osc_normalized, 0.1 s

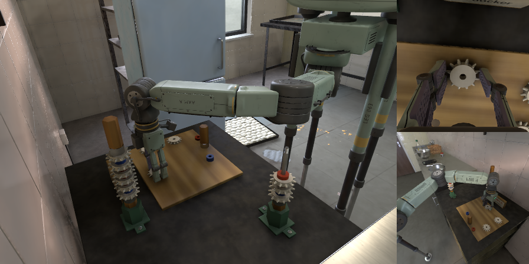R 786 -218 28, 0 0 -100, -15 -99 0, 53. Base. Camera 1101 343 525, -57 -64 -51, -73 69 -5

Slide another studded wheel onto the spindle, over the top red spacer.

[0.000, 0.000, 0.019, 0.000, 0.000, 0.000, 0.18, 0.000, 0.000, 0.000]
